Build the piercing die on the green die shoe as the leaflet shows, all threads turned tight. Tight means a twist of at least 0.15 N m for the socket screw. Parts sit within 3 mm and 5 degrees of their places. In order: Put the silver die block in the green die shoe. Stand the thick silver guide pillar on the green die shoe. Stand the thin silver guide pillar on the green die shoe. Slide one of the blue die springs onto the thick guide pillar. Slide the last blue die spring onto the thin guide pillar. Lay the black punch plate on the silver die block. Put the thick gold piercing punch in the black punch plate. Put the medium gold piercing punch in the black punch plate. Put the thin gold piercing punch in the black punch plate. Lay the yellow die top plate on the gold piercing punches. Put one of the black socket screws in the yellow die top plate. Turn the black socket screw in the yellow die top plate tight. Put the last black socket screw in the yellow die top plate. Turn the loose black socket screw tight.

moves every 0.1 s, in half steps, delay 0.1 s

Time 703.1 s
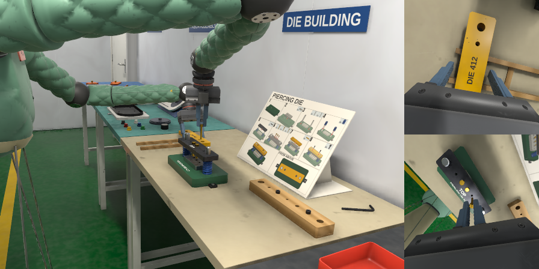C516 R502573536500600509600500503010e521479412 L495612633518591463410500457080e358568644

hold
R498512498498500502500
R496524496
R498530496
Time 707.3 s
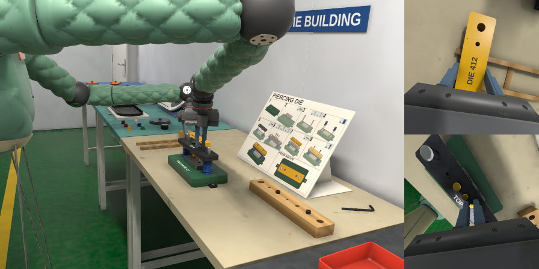C516 R501593537499600509600501503018e523489417 L495612633517591463410500457056e359567644

L500496498500500500490
L500496498500500498490
R500496498 L500492498
R500478496 L498478496
R503458490500498500500 L499460492
R519446472500488500500 L500430476
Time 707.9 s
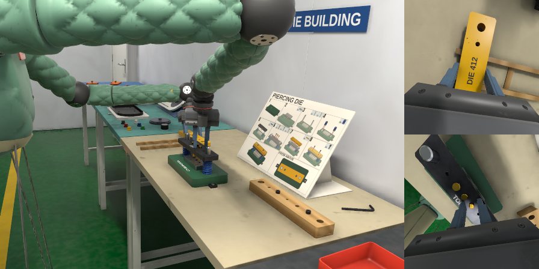C516 R502590536499600508600501503026e522487415 L495612633517591463410499457056e359567645

R538448452498476498500 L499408452
R556464436498468498500 L499402426
R565484429498464500500e493500448 L501414405e537506488
R573498429498462500500 L504430395498502500500e543512484
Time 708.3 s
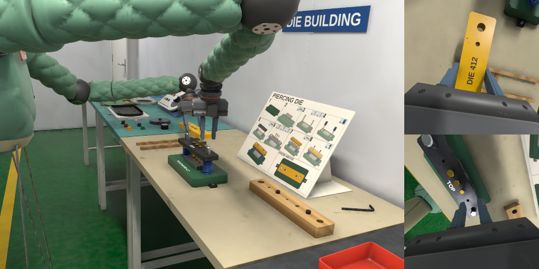C516 R511582527498600507598500521026e521483401 L495597622518592464410500456056e361564646

R574504433496460498500 L506444393
R574510433496460498500 L505446391
R570512435498462498500 L501450391
R570510433498462496500e493514465 L499450390500502498500
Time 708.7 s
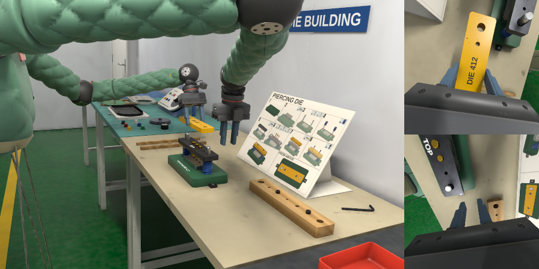C516 R527584513497600504588501547026e518485390 L497587600517592463410499457056e367566643

R572510431498460496503e493510471 L501448387
R572512431498460496500 L501450387498504498500
R574518431498460496500 L501452385
R572524433498460496500 L501458387498502500500
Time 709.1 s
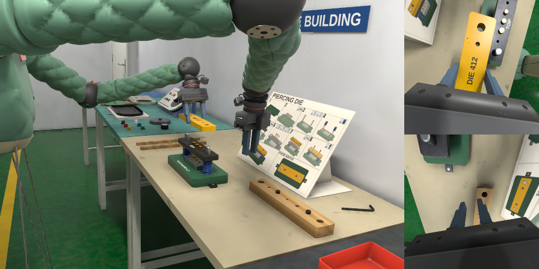C516 R540586501498600502574500568026e517486383 L498580579517592464409500458056e374567640

R568528437498462496500 L501462387
R555536448498470498500e502522502 L501474389e562522452
R542542460498476498500 L499486392e557528448
R522534480500486498500 L498510416e538528458
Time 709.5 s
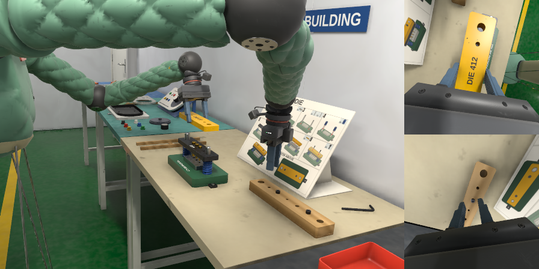C516 R556594487499600500552500586029e515491376 L499575552517592464409500458056e389571630

R507526491500494498500 L496524440498502498500e523526468
R500512500 L495528470e508522479
L495520490e501514488
L496506502e501506494
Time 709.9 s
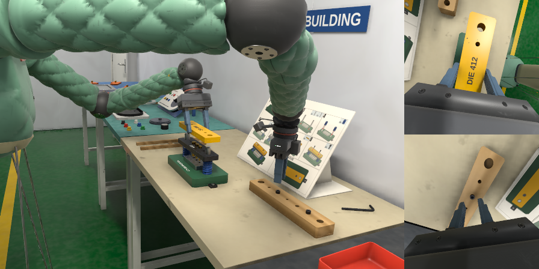C516 R559600485500600500548500588029e515493377 L500582541517592463409500459056e391576626

Le506502495
hold
hold
hold
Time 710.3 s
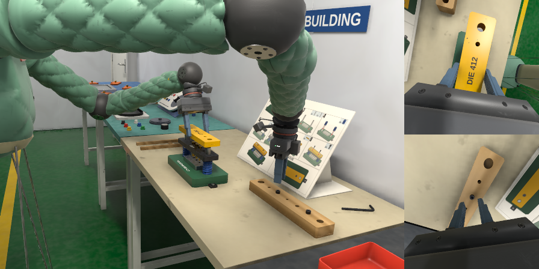C516 R559600485500600500548500588029e515493376 L500584541517591463409500459056e391576625

hold
R494496503 L494488505
R494494505 L492488505
hold
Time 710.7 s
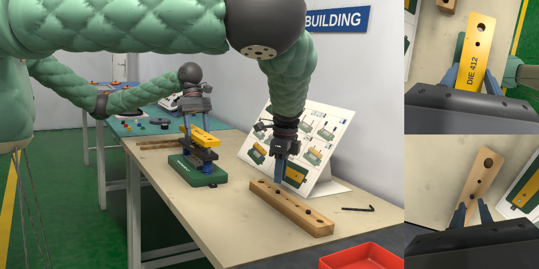C516 R558600485500600500548500588029e515493377 L499584541517591463409500459056e390576626

hold
R496496500
hold
L496488502
L496492504
L496494504
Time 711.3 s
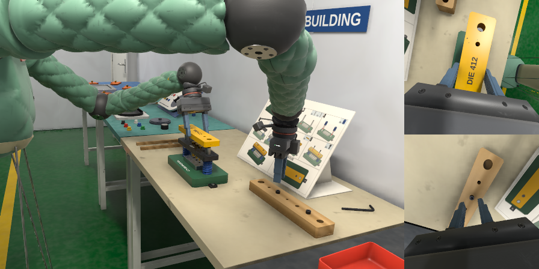C516 R558599486500600500548500588029e515493377 L499584541517591463409500459056e390577626

L496496502498502498500
L496498502
L496500502
L496498502
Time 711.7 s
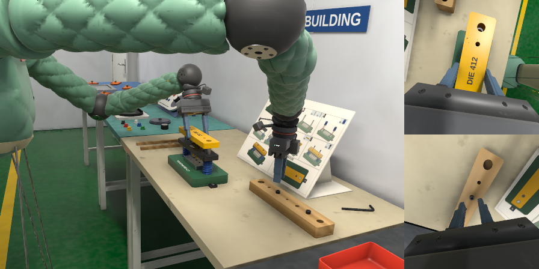C516 R558599486500600500548500588029e515493377 L499586542517591463408500460056e389577626

L496498500
L496498502
L496500502
L496498502
